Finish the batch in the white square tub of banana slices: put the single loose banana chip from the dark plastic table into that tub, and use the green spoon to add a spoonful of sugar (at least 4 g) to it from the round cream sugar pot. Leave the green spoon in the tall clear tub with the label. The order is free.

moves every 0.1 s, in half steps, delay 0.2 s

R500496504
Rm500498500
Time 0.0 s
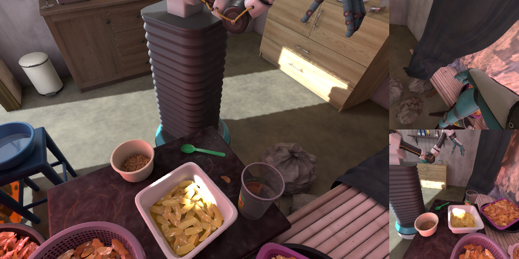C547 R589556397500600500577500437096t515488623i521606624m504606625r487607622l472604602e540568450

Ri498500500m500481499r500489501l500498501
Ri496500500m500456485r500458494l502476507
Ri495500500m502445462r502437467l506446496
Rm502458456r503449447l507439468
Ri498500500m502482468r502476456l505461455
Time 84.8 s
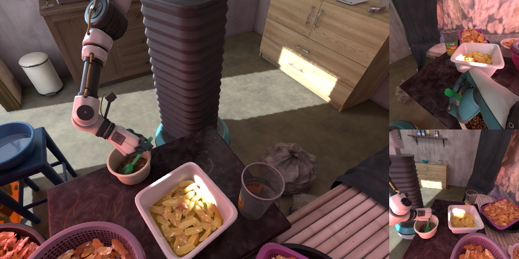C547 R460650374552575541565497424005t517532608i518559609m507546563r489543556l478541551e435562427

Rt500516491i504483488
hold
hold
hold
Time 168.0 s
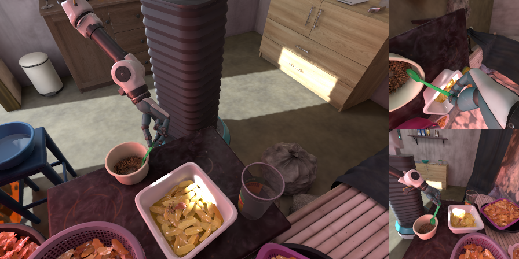C547 R469629356493559420583548528000t516538624i519550625m507548624r490543556l478542551e409542435

hold
Rt500525489i500486494m497488493
hold
Ri500485493m498489494
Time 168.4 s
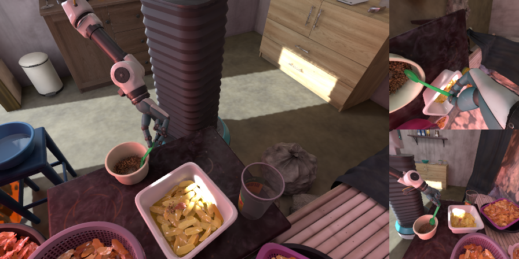C547 R469629356494559420583547529000t516538624i520549625m508549624r490543556l478542551e409543436

R500494504i501483491m499491495
Rt501525489i500484492m500492495
Ri498492496m502493496
Ri498496498m503494497
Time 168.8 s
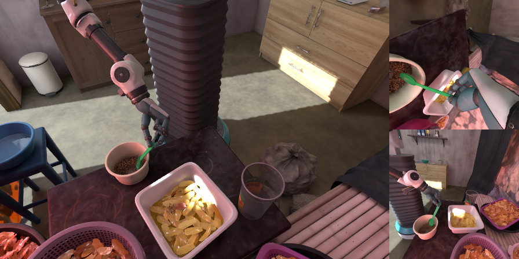C547 R469629357494559420583547529000t514537624i524548624m502548624r490543556l478542551e409542436

Rm503492495
Rt500525489i497492497m501489494
R502496502t500523490i496490496m500487493
Ri496489495m498486492
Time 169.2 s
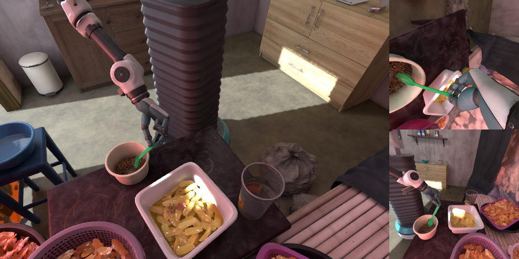C547 R469629357494559420583547529000t515539624i525551625m506551625r490543556l478542551e409542436

Rm501488494
Ri497488494m502490494
Ri497489495m498488493
Rm497486491
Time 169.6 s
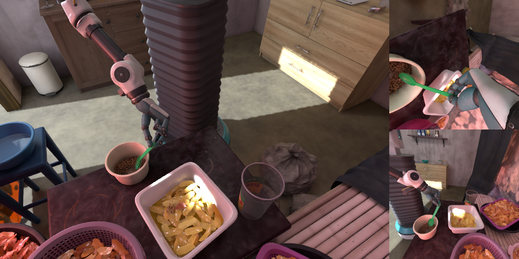C547 R469629357494559420583547529000t515539624i524550625m507550625r490543556l478542551e409542436

hold
hold
Ri497491496m498487492
hold
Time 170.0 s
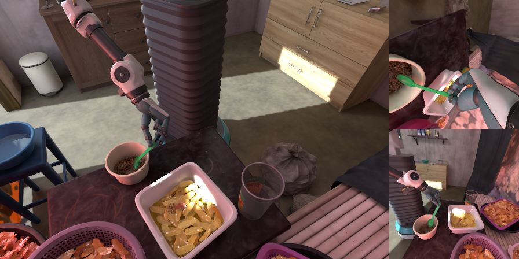C547 R469629357494559420583547529000t514538624i524550625m506550625r490543556l478542551e409542436

R500502506500496502500
R499512510502488504500
R499522514500484502500
R497524514498484502500
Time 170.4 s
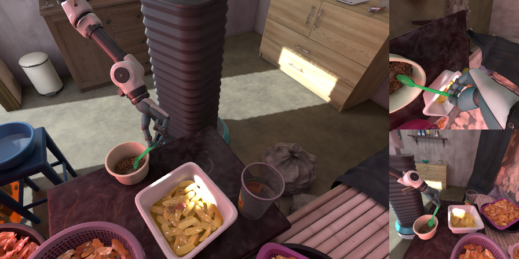C547 R469630357495559420582548530000t514539624i525550625m506550625r490543556l478542551e409542436

R493524512496490502500
R493522510496494500500
R491522511494496502500
R491520511490496505500
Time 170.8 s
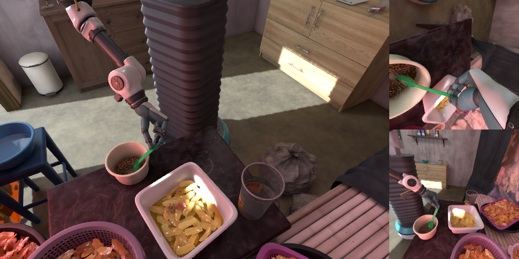C547 R468636359502558419579549537000t514539624i525550625m506550625r490543556l478542551e409547439

R489518513489494511500t501524489
R489514515487492513500
R487512515487490515500
R487514515487490515500t502524489i496490495
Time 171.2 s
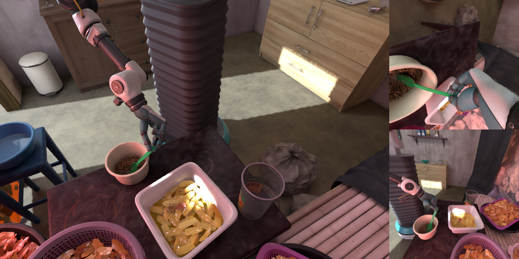C547 R466640361503553415575555537000t514539624i525550625m506550625r490543556l478542551e410553444

R489514513487492515500
R493512510487492513500
R495510510489492513500
R495510510489494513500
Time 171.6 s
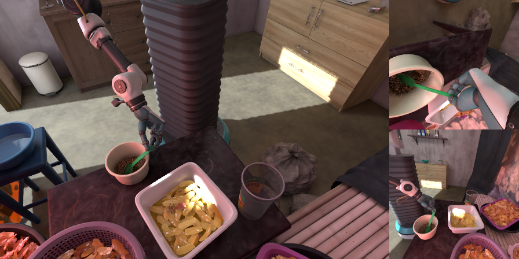C547 R463643363503545411567565536000t514539624i523550625m506550625r490543556l478542551e410558450

R497510512489494511500
R497510512491494511500i497488495
R499508512491494511500
R503506514491494513500
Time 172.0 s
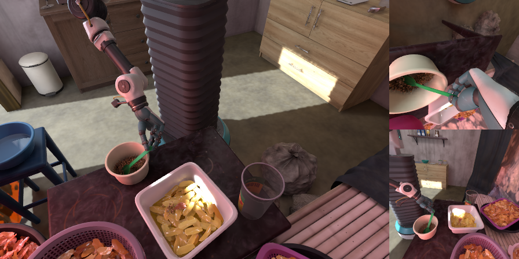C547 R462646365504538408559573533000t514539624i523550625m506550625r490543556l478542551e411562455

R505504516491492513500i496490495
R505502516491492515500
R507502514489494517500
R513504511487498519500i497488495
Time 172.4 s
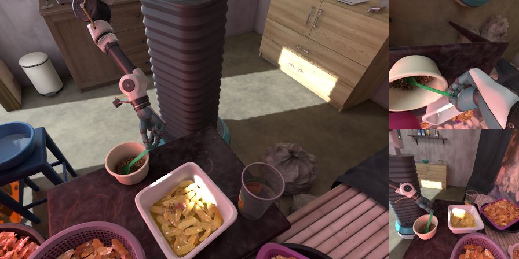C547 R462647368506533406552580531000t515538624i524550625m506550625r490543556l478542551e412566459

R515504509487500521500
R515504509487498523500
R510504507490498525500i495490496
R510504507490498525500
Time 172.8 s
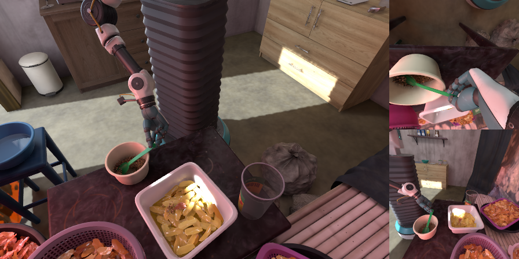C547 R464648370504526403540588525000t515538624i526549625m506550625r490543556l478542551e416571464

R510504507489498523500
R510504507489498523500i496488495
R506506506490498525500
R506506506490498525500
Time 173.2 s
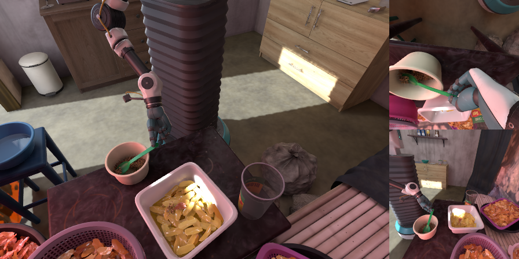C547 R465649371502519402524595519000t515538624i523550625m506550624r490543556l478542551e421576468

R508506505489498523500i497487493m499488493
R510502505489496523500
R510500507489496523500
R511498509488496525500t503524490i499484493m501491496
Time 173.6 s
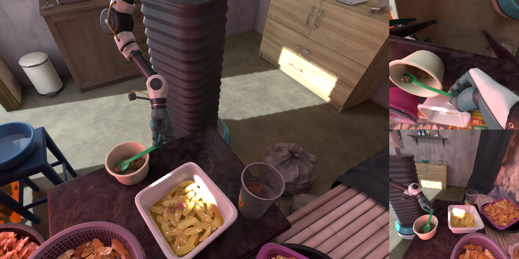C547 R466651372501512401508599512000t514538624i521550625m504549624r490543556l478542551e427581471

R511498509489498523500
R511498509491498519500
R508496505493498512500
Ri498487493
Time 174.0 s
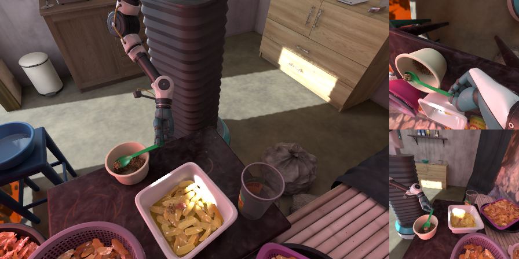C547 R468651374502505400492600505000t514538624i522550625m503549625r490543556l478542551e432584474

hold
hold
hold
Rt502524489i499485493m502491494
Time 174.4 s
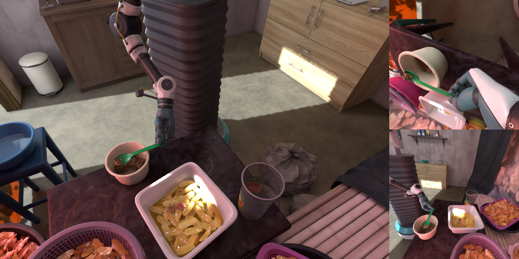C547 R469650374502502400488599502000t514538624i521550625m503549625r490543556l478542551e434585475

R502498500
hold
R504498498i501481491
hold
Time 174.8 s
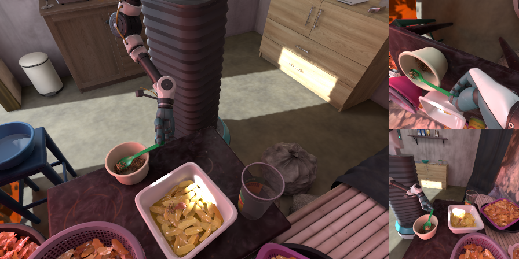C547 R469650374502502400488599502000t513539624i517551625m504548624r490543556l478542551e434585475

Rt501523490i500482492
R502498502t500525489i498490495m501490494
Ri498493496
hold
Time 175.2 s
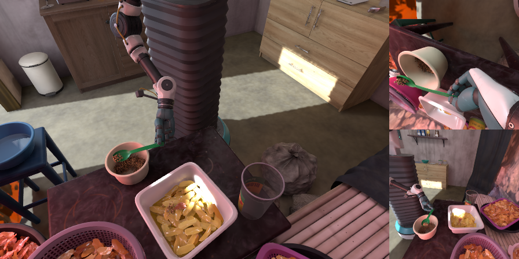C547 R469650374502502400488599502000t514537624i523548624m504550625r490543556l478542551e434585475

Ri497491496m498488493
hold
Rt501524490m497487492
hold
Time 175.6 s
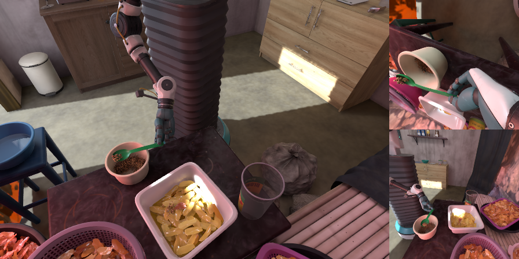C547 R469650374502502400488599502000t514538624i523549624m508550625r490543556l478542551e434585475

Ri498489495m496487492
hold
hold
Rt501525489i496492496
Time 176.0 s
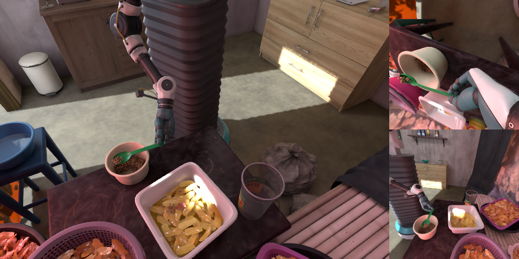C547 R469651374502502400488599502000t514538624i524549625m507550624r490543556l478542551e434585475

Ri496493497
hold
Rt502525489i497490496
hold
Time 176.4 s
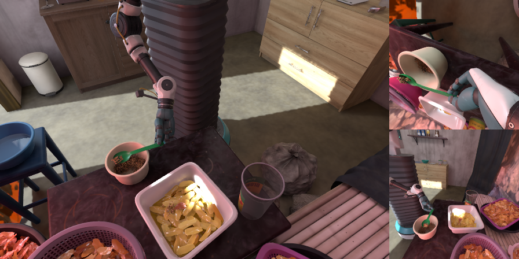C547 R469651374502502400488599502000t514538624i524549625m508550624r490543556l478542551e434585475

hold
hold
hold
R502496500
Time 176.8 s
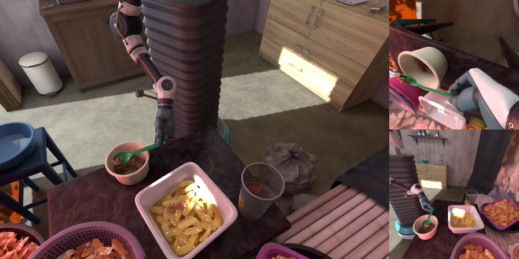C547 R469651374502502400488599502000t514538624i524549625m508550624r490543556l478542551e434585475

R506490494496504500500
R509484487492506499500
R513480483488510499500
R513478481488510499500
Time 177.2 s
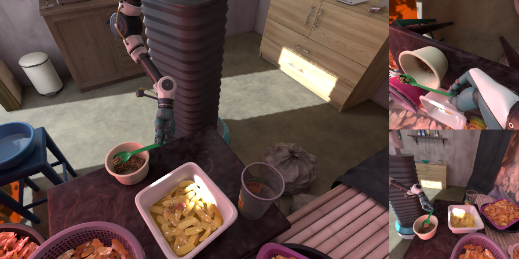C547 R469650373501501400488599501000t514538624i524549625m508550624r490543556l478542551e434585475

R517478481488508499500
R519478481490506499500
R527478478492504499500
R535480476494502498500t503525489m497486492
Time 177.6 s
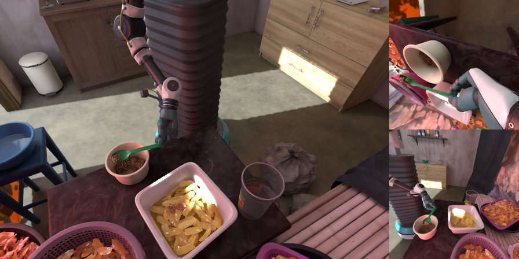C547 R471645369495493400489599493000t514538624i524549625m508550624r490543556l478542551e438587473

R546482473496498500500
R556482472498494500500
R566478468498492500500m499489494
R568480466500492500500
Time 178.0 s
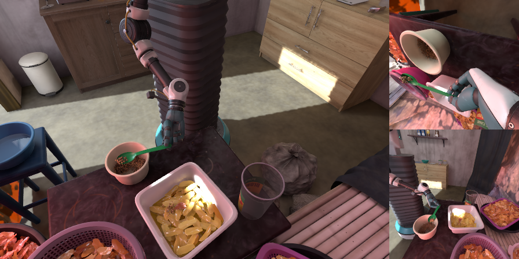C547 R478642364495489401490599489000t514538624i524549625m505549624r490543556l478542551e444589470

R570480463500490500500
R570482463500490500500m497487491
R570486461500490500500
R570488459500488500500
